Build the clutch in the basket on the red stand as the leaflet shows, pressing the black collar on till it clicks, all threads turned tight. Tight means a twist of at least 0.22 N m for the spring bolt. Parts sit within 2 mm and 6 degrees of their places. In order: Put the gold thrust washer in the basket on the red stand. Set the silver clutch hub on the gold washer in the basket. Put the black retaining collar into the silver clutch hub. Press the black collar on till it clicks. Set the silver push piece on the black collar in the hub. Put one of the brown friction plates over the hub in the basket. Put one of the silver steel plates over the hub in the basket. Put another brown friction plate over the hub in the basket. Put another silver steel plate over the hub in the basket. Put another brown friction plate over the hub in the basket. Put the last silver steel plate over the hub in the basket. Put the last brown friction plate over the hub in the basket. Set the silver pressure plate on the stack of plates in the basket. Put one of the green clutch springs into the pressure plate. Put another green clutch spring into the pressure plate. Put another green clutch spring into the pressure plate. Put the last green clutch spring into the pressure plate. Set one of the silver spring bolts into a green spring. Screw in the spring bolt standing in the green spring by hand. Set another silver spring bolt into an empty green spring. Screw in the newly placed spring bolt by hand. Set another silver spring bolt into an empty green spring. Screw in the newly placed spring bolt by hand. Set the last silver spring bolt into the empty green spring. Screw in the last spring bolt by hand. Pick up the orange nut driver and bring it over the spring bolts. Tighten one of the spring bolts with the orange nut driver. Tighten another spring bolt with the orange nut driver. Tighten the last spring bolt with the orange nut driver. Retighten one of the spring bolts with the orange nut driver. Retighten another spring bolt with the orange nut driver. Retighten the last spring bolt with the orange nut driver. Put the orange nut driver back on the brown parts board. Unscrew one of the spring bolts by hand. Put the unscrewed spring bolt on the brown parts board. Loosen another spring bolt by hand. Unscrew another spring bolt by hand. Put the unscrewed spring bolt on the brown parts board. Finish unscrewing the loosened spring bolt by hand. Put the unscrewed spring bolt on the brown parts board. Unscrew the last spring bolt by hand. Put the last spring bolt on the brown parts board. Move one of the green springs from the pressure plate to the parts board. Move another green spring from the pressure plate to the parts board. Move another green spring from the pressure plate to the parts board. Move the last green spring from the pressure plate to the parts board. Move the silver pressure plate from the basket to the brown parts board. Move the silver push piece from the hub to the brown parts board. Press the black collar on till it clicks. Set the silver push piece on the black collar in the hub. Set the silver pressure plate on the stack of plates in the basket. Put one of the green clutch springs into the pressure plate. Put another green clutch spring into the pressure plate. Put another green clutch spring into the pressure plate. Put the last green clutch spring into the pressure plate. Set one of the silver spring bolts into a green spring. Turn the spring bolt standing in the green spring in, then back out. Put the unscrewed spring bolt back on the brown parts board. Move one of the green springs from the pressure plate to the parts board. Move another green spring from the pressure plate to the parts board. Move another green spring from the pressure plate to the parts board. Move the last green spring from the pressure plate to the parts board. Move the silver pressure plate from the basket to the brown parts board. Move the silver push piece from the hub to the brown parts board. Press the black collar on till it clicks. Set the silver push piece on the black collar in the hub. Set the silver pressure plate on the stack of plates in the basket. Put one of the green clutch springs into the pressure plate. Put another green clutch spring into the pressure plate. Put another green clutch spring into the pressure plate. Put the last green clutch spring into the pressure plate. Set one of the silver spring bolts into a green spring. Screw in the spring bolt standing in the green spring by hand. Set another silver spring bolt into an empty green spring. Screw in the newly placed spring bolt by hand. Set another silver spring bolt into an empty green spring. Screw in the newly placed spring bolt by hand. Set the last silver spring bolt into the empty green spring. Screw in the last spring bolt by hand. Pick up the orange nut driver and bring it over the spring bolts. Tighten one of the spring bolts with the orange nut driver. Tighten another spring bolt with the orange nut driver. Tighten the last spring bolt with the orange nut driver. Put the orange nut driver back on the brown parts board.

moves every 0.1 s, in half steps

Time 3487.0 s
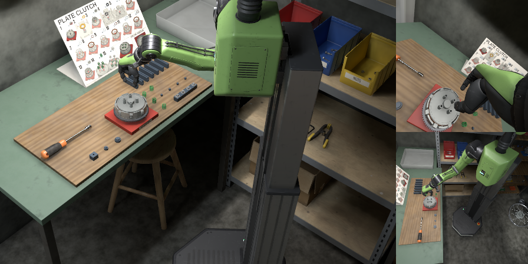C543 R451812657501600500423501563020t515523624i515571626m506544574r490540566e539787656

R502470500e504460498
hold
R500498500
hold
hold
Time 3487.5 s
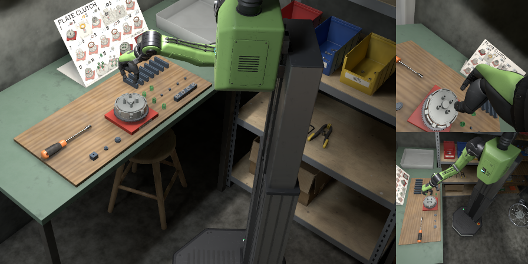C543 R451810657501600500423501563020t515523624i515571626m506544574r490540566e539782656

hold
B500500497
B500500486
B500500468
R502500502 B500500451
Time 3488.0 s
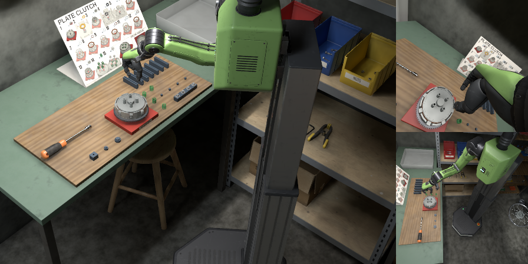C543 R455809663501600500426501568020t515523624i515571626m506544574r490540566e542782657

R502500504500500500500 B500500441
B500500442
B500500452
B500500469
R498500496
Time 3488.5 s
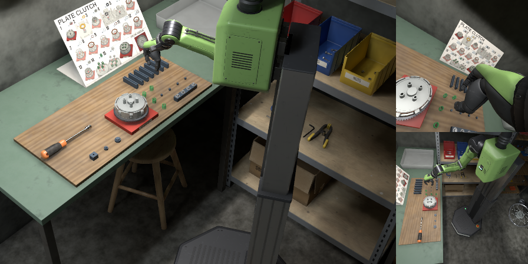C543 R471809678501600499438501579020t515523624i515571626m506544574r490540566e557782658

hold
R498500498
hold
hold
hold
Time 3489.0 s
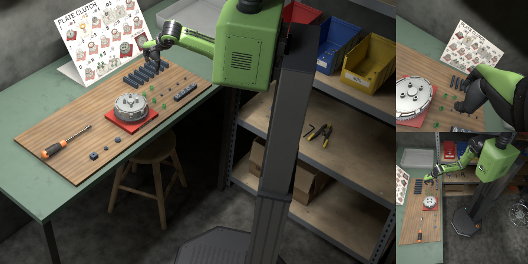C543 R471810678501600499438501579020t515523624i515571626m506544574r490540566e557782658

R504510498500498500500t500501500i500497499
R508526496500494500500t501506499i501492498m500500499r500500499
R518550493500488500500t500503500i500497500m500499500r499500500
R525570489500484500500t500505499i500495499m500500499r500500499
R533584486500480502500t500499501i499502501m500500501r500500501
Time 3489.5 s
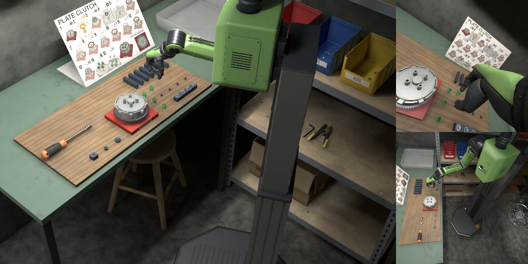C543 R475821676502600499431502573012t515527624i515565625m506543573r490540565e563782656

R537590486500478502500
R537588486500480502500m500500501
R533578486500482502500
R525558489500486502500
R518538493500492502500
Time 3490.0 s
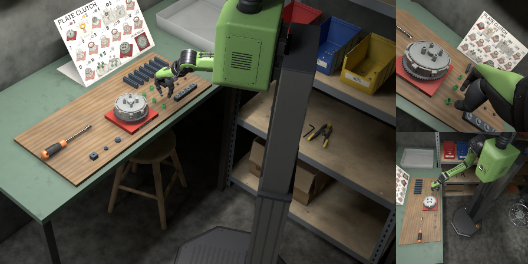C543 R483840673500600500421500561015t515525625i515568626m506543574r490540566e575781650

R510518495500496500500
R504506498500498500500
hold
R498498500
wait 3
R498512498500498500500
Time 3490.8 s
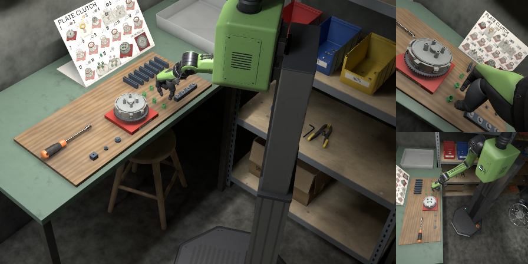C543 R483842673500600500420500560015t515525625i515568626m506543574r490540566e576781650

R494526496500496500500
R492540494500494500500
R490544493500492500500
R494542494
R498530498500496500500
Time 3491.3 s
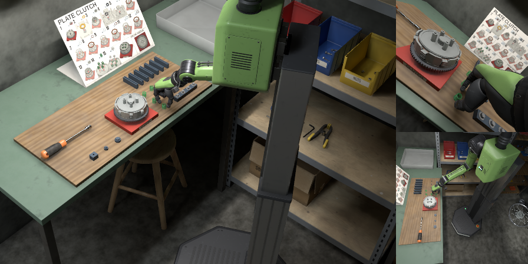C543 R482851672500600500417500556015t515525625i515568626m506543574r490540566e573784646

R500516500
hold
hold
Rt500506500i500495500
Rt500507500i500494500
Ri501494500
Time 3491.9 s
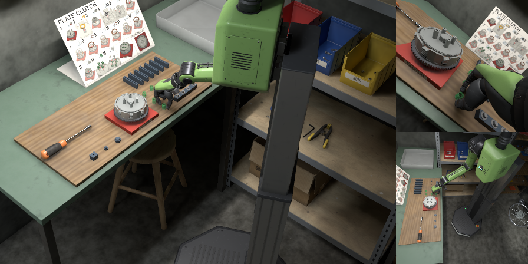C543 R482853671500600500417500555009t515530625i515565626m506543574r490540566e572784645

Rt500506500i501494500
Rt500505500i501494500
Rt500501499i500498499
Rt500505498i500494498m500500499r500500499
Rt501508497i501492497m500500497r500500497
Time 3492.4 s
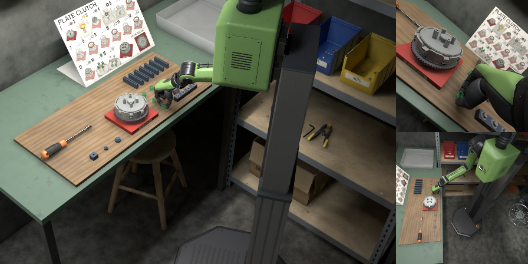C543 R482853671500600500417500555004t515532625i516560626m506543574r490540566e572784645

R500498500i501493498
R500488500500502500500t501508498m500500497r500500497
R500478500i501493498m500500497r500500497
R496468498500502500500m500500497r500500497
R490462497500502500500
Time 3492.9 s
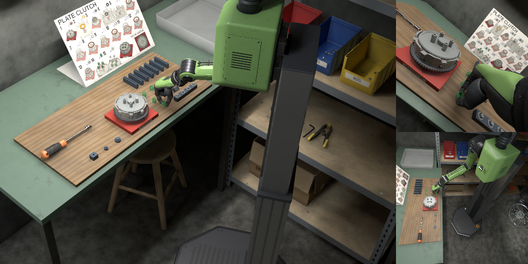C543 R482849671500600500417500556003t515533624i516560625m507544570r490540561e573783646

R476454493m500500497r500501497
R459446488502498500500
R441440483502494500500
R429438480502492500500m500500497r500501498
R421444478502492500500
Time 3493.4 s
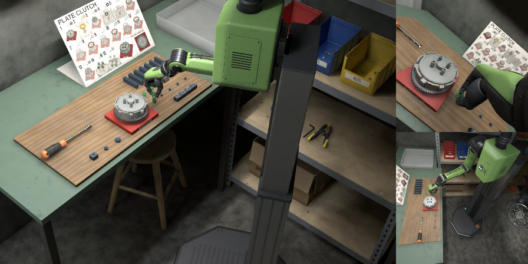C543 R470835668500600502416499554003t515533624i516560625m507544566r490542558e564786645

R417450479500492500500
R421460478498492500500
R429468480498492500500
R447480485498494500500
R465488490498496500500
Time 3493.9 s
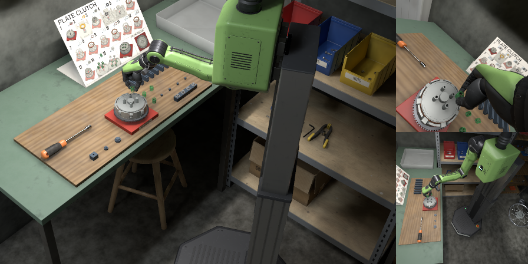C543 R451825664500600501412500548003t515533624i516560625m507544564r490542557e545789640

R484494493
hold
hold
hold
hold
R502502500502498504500
